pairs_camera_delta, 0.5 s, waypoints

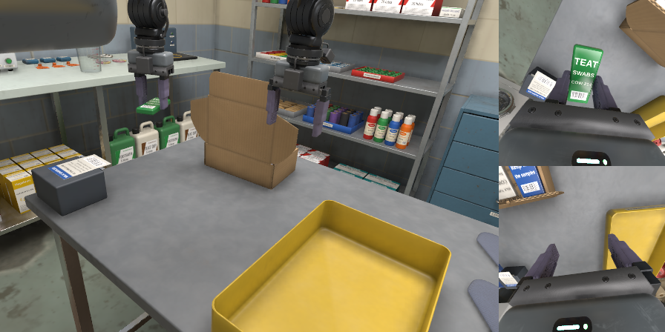R 93 -89 684, -8 89 45, 85 29 -44, 94. L -240 -160 820, -7 89 44, 98 14 -12, 44. Base. Camera 451, 7 -89 -45

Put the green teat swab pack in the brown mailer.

R: position x=+0 y=+0 z=+0 rotation rx=-0.1 ry=+0.0 rz=+0.0 grip=+1 | L: position x=+5 y=-41 z=+33 rotation rx=-1.4 ry=+19.7 rz=+9.8 grip=-5 | base forward=+0 left=+0 turn_left=+0.0
